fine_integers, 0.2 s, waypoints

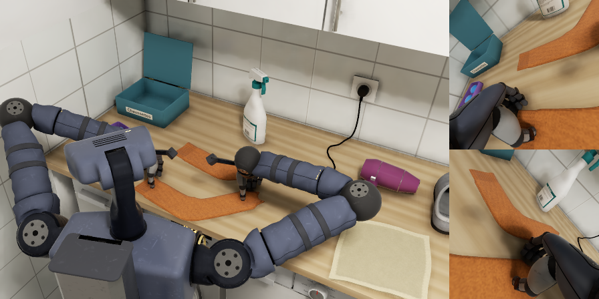R 453 -202 16, -3 0 -100, 100 2 -3, 44, tips 15 18 124, 21 76 125, 4 76 125, -12 77 122, -28 79 109. L 453 83 16, -4 0 -100, -100 -2 4, 44, tips 15 -17 124, 21 -76 125, 4 -77 125, -12 -77 122, -27 -79 110. Base. Camera -616 -331 980, 79 14 -60, 18 -98 1
45297,-20189,1564,-21782,-22295,310,4379,1497,1756,12443,2097,7628,12542,406,7643,12510,-1242,7735,12177,-2752,7870,10913,45319,8306,1588,22276,-21802,-443,4407,1519,-1739,12429,2100,-7639,12518,412,-7652,12549,-1241,-7687,12168,-2745,-7909,10951,0,0,0

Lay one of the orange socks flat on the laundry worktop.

45279,-20177,1132,-21778,-22293,326,4389,1510,1726,12446,2095,7646,12463,409,7606,12486,-1246,7735,12174,-2757,7856,10937,45345,8292,1200,22272,-21801,-447,4420,1528,-1730,12430,2095,-7619,12519,412,-7681,12485,-1244,-7668,12165,-2739,-7894,10952,10,0,-2
